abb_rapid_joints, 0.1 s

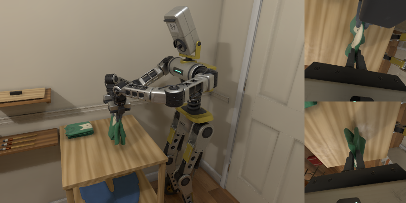R joints 57 4 -39 74 48 -109 133, 514 -24 973, -1 21 -98, -100 -4 0, 8. L joints 84 26 -88 80 94 -75 -35, 512 57 972, 1 -27 -96, -100 -4 0, 6. Torso joints 458. Base. Camera 762 1076 1488, -38 -85 -36, -92 40 2
T_ROB_R: MoveAbsJ [56.6,4.1,-39.0,74.1,48.4,-108.7,132.6], vmax, fine, tool0;
T_ROB_R: g_MoveTo 7.8;
T_ROB_L: MoveAbsJ [83.7,25.9,-87.8,79.8,93.8,-75.5,-35.4], vmax, fine, tool0;
T_ROB_L: g_MoveTo 6.2;
Set_torso [458.3];
Set_base [0.0,0.0,0.0];

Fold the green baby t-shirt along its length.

T_ROB_R: MoveAbsJ [57.8,5.0,-41.5,73.7,51.4,-107.9,130.1], vmax, fine, tool0;
T_ROB_R: g_MoveTo 8.2;
T_ROB_L: MoveAbsJ [83.7,27.8,-88.2,84.1,92.4,-74.3,-28.9], vmax, fine, tool0;
T_ROB_L: g_MoveTo 4.1;
